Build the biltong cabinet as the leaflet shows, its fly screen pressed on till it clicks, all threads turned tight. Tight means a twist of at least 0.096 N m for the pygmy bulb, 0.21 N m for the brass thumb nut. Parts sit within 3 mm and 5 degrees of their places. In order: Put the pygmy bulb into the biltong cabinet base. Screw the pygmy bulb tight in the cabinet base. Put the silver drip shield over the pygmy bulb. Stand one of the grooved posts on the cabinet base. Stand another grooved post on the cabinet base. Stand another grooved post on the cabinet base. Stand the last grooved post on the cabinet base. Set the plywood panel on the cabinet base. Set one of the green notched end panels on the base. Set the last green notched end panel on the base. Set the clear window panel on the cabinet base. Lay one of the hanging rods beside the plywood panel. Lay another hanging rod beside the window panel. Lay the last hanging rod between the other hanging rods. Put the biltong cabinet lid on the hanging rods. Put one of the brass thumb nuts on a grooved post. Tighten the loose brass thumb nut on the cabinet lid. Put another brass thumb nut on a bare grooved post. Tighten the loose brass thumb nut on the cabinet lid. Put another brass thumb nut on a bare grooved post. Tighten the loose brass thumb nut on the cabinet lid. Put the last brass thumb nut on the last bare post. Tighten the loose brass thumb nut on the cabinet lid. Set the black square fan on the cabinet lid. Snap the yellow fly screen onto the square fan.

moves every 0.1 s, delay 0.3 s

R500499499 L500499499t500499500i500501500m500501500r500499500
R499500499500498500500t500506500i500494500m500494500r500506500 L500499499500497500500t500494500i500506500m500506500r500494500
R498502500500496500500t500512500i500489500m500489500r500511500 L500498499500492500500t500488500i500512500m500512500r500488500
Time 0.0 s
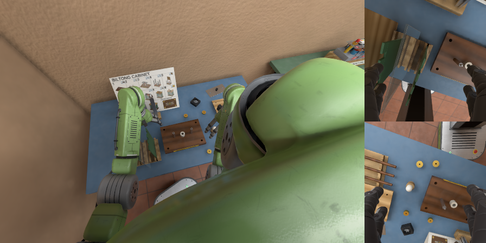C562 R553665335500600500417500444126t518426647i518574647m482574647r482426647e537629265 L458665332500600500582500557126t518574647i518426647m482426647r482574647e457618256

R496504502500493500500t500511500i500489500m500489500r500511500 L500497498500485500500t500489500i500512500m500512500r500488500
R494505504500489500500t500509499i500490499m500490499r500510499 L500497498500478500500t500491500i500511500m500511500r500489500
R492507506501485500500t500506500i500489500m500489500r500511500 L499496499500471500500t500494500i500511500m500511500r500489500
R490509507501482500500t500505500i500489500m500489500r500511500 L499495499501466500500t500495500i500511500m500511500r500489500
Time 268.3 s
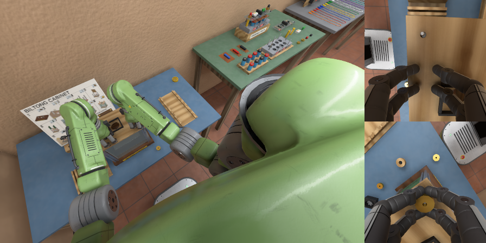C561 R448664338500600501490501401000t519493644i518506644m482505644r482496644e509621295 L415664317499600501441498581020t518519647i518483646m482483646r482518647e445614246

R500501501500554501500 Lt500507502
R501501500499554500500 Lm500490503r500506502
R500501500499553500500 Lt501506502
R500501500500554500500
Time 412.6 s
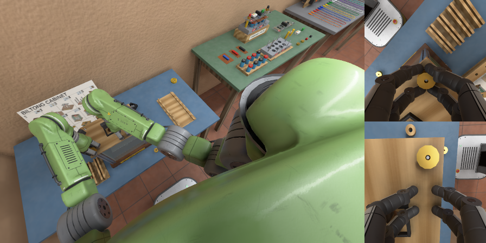C561 R430664326499600500558500418020t519482647i518518647m482518647r482482647e498613294 L398664302499600500402499521000t520506645i518490647m482493645r482511647e442612240

Rm500506501
L499503500t499503501i500501499m500499501r500498499
L499501500t499507501i500497500m500494501r500502500
Rt500501499 L499500500t499511501i500493500m500491501r500506500
Rm500504501 L500498500500501500500i500493500m500491501r500507500
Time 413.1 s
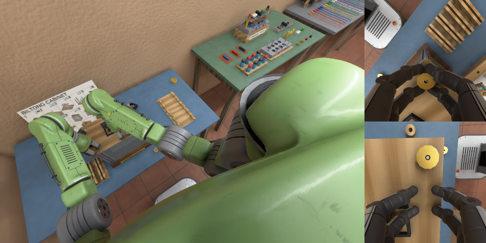C561 R430664326499600500558500418020t519482647i518518647m482518647r482481647e498613294 L398664302500600500403499523000t520506645i518490647m482492646r482512647e442612240

Rt500501500i500503501m500503501 L500497500500514500500t499505500i500493500m500494500r500507500
L500498500500533500500i500496500r500503500
Rt500499500m500502501 L500500500500544500500i500499500
Rt500499500 L501500500500547500500
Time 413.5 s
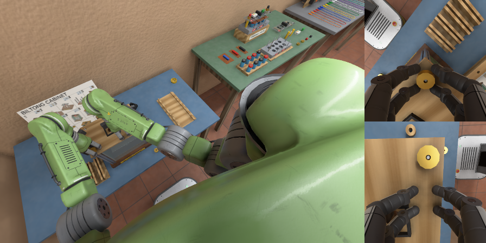C561 R430664326500600500558500418020t519482646i518518647m482520647r482482647e499613293 L398663302500600500403500526017t519517647i518484647m482484647r482517647e442612240

Rm500501501 L501500499499547500500r500499500e501497500
L500500500500548500500e500501500
Rm500500501 L500500500500548500500
Re502503499 L500500500500547500500e500501500
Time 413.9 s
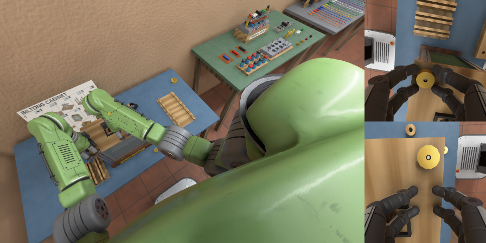C561 R430664326499600500558500418021t519482646i518519646m482520647r482482647e499613293 L398663302500600500437500578020t518518646i518482647m482482647r482519647e442609239

Ri500502502 L500500500500547500500
Rm500499501e502503499 L500500500500547500500e500502500
L500499500500548500500
Rm500499501r500499500 L500500500500547500500t500499500i500501500m500501500r500499500
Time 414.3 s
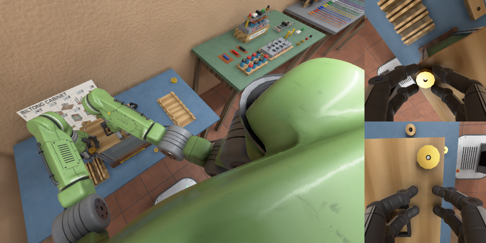C561 R430663326499600500558500418021t519482646i518518646m482520647r482482647e499613293 L398663302500600500502500600020t518518646i518482647m482482647r482518647e442609240

Rm500499501 L500500500500534500500t500495500i500505500m500505500r500495500
Rm500499501 L500501500500515500500i500505500r500495500
Rm500499501 L500502500t500495500i500505500m500505500r500495500
L500503500
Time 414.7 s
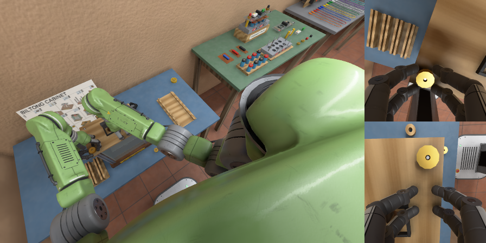C561 R430663326499600500558500418020t519482646i518518647m482519647r482481647e499612293 L398662302500600500564500577019t518517646i518482647m482482647r482517647e442607240

Ri500504502m500499501r500501501 L500504500t500489495i500516493m500516493r500483493
L500504500500499500500t500481490i500528484m500528484r500472484
L500503500500486500500i500526485m500525486r500476486
L500502500500467500500t500485493i500523488m500518490r500479488
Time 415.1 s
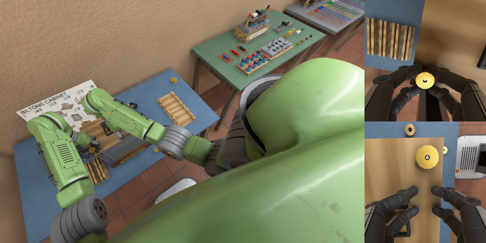C561 R430663326500600499558500418020t519482646i518517647m482519647r482481646e499612294 L398663302500600500569500572008t518512647i518488647m482488647r482512647e442607239

Rr500501500 L500501500500456500500t499486492i500526485m500522487r500475485
Ri500504501m500498500 L501501500500453500500t499484491i500527483m500526484r500472483
L501500500500452500500i500525484
L500500500500452500500t499485493i500522487m500523487r500478487
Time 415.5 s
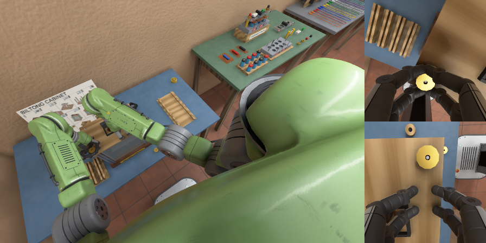C561 R430663326499600500558500418020t519482646i518518647m482519647r482481647e499612294 L398664302500600500544500590000t520504643i518495643m482497642r482504643e442609240

Rm500497500 L500500500500452500500t499487494i500520489m500520489r500480489
Rr500501500 L500500500500452500500t499490495i500516491m500516492r500484491
L500501500500453500500t499494498i500511495m500511496r500489495
Ri500504502 L500501500500453500500t499497499i500506497m500506498r500494497
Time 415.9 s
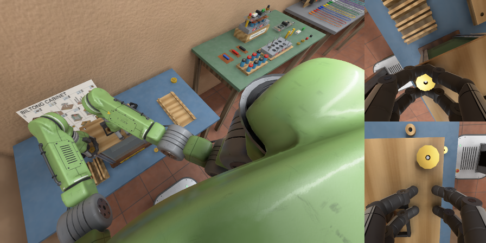C561 R430663326499600499558500418020t519482646i518518646m482519647r482482647e499612293 L398664302500600500476500597000t520504643i518497643m482497643r482503643e442612240

Ri500505502m500496500r500502500 L500501500500452500500t499499500i500503499m500503499r500497499
L500501500500453500500t499500500i500502499m500502499r500498499
Rt500501500 L500502500500466500500i500502499m500501500r500499499
Lt499501501i500501500m500500501r500499500
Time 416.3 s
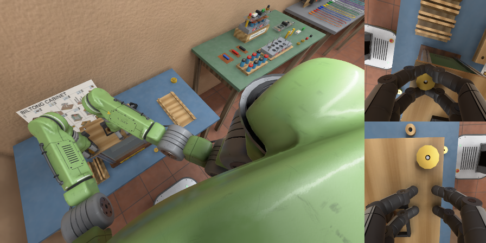C561 R430663326499600500558500418020t519482646i518518646m482519647r482481647e499612294 L398663302499600500419499559000t520505644i518496644m482496644r482504644e442616240

L500502499500497499500t499502501i500500501m500499501r500501500
Rm500496500 Li500499501m500498501r500501501
Lt499504501i500497501m500496501r500503501
R502509499m500495500 L500500500
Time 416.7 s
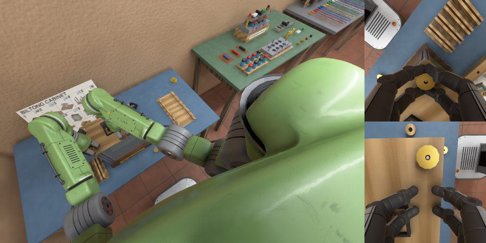C561 R430663326499600500558500419020t519482646i518518646m482519647r482482646e499612294 L398663302499600500403499523000t520505645i518495645m482496644r482505645e441618241

R502505499 L500497500m500496502
R501501500t499500501 L500496500t499502501
R501498500i500505502 Lt499498500i500503499m500502500r500497499
R501497499t500499500m500501500 L501497499500496501500t499497499i500505498m500504498r500495498
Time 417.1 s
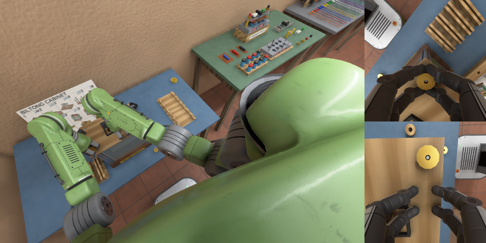C561 R430663326500600500558500419020t519482646i518518646m482517647r482482646e499612293 L398663302500600500403500523000t519508645i518494645m482494645r482507645e441618241

Rm500503500r500499500 L502497499500488501500
Ri500499499 L502498499500487500500i500504498r500497499
Ri500496499m500503500 L501498500500493500500t500499500i500502499m500502499r500498500
R502502499i500496499 L501500499i500501499r500499500
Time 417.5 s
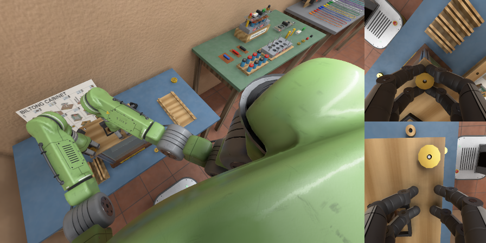C562 R431662326501600500558499418024t518482647i518522648m482515647r482483646e500611293 L399662301500600500402500519000t519508646i518492646m482492646r482507645e443618240

R503506499i500497499m500501500 L501503500m500501500
R503508499 L501504500t499500500i500501500r500500499
R503510499 Lm500501500r500501500
R503511499 L501503499500500500500t500501500i500500501m500500501
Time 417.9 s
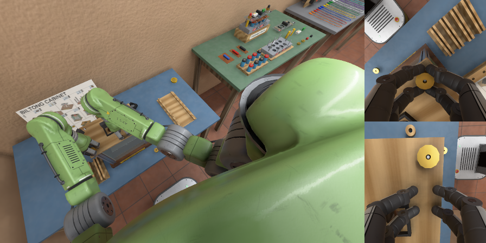C562 R431663326500600500558500418022t518482647i518519647m482518647r482482647e499612293 L398663301500600500400500510000t519508646i518492646m482492646r482507646e442618240

Rt500501500 Lm500499500
Ri500499500m500499500r500501500 L500503500500504500500i500499500
Rt500506498i500492497m500492497r500508497 L500503500499512500500
Rt500511496i500485494m500485494r500515494 L501503500499513500500
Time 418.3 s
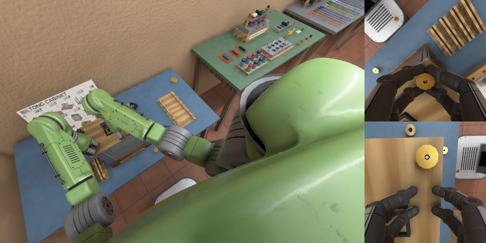C561 R430663326499600500558501418021t518481646i518518646m482518646r482482646e499612293 L398663302499600500400499509000t519509646i518493646m482493646r482508646e441619241

R503510499t500514495i500481493m500481493r500519493 L501503500500508500500t500499500i500502499m500501500r500498500
Ri500487495m500487495r500513495 Lt499497499i500505498m500504499r500495498
Rt500491505i500512506m500512505r500488505 Li500506498m500505498
Rt500487506i500514506 Li500505499m500504499
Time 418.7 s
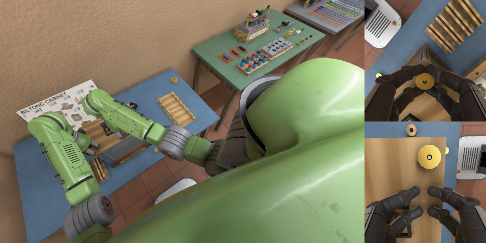C562 R430664326500600501558501419005t518487643i518509642m482508642r482492642e499612293 L398663302499600500403499522001t519508646i518491646m482493645r482508646e442618241

Rt500486506r500489504 L501502499t500499500i500503499m500502499r500497499
Rt500486505i500511503m500510503r500490503 L501500499t500504500i500498500m500497500r500502500
Rt500486505i500510503m500509503r500491503 L500499500t500508501i500492501m500491501r500508501
Rt500486505i500510503m500509503r500492503 L500498500t500509501i500490501m500489502r500510501
